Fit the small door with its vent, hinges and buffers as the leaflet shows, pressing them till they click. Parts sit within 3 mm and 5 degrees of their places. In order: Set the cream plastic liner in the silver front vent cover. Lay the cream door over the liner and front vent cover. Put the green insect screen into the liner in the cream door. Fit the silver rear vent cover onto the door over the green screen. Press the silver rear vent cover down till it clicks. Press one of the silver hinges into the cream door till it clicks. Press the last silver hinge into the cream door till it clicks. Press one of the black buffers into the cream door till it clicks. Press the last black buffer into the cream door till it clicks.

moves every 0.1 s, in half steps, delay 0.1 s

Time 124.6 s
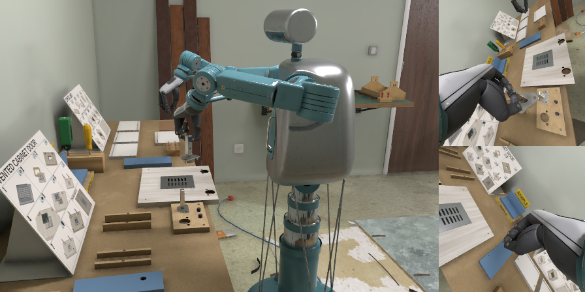C517 R449589661501600501416501446000t515541623i522550625m504549625e511563730 L477581542499600500568500427002t518467607i518443609m506455563e557546497

R474598432500466500500 L522438566500564498500
R474598434498466500500 L525454576500564498500
R474598436498468502500 L530478584500562498500
R474598436500468502500t501504500e485526427 L532500586500562498500
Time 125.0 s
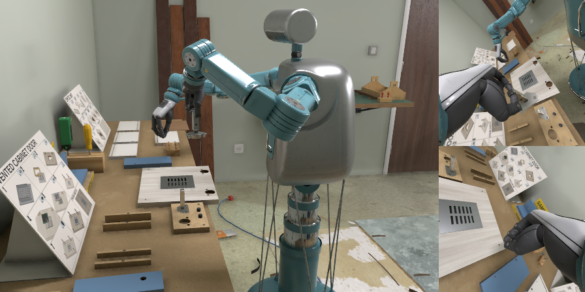C517 R445607648500600501430501429000t515541623i522550625m504549625e507573717 L481568553500600500533501406002t518467607i518443609m506455563e538556501

R477592440500470502500e487518421 L529524582500562498500e433526538
R477582448500472502500 L527546576500562500500
R482566459500478500500t501503499i499497499 L524564566500564500500
R490544473500486500500 L521580556500564500500
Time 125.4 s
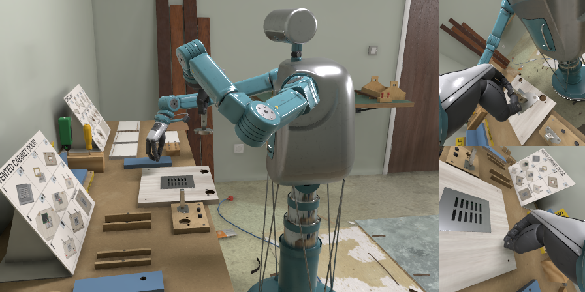C517 R439630634500600500449500414000t515541624i522551625m504549625e505578700 L488571572500600500483500401002t518467607i518443609m506455563e523562509

R495524484498492502500 L516588547502564500500
L513596537500564500500
L511600529500564500500e473540539
L508600523500564500500e477520530
